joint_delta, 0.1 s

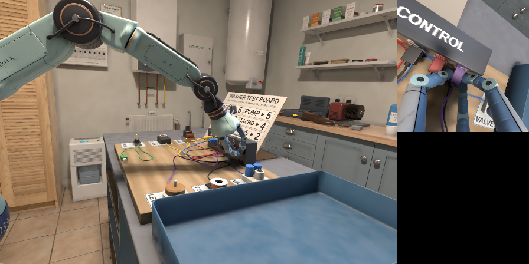R joints 10 37 71 12 29 71, 712 -114 901, 54 -2 -84, -1 -100 2, 12, tips 0 -30 146, 6 3 145, -6 3 145. Torso joints 179. Base. Camera 278 -703 1116, 42 88 -21, 90 -42 5

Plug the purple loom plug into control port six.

R499503497497499505517t500490503i509506502m494504501 B500500500
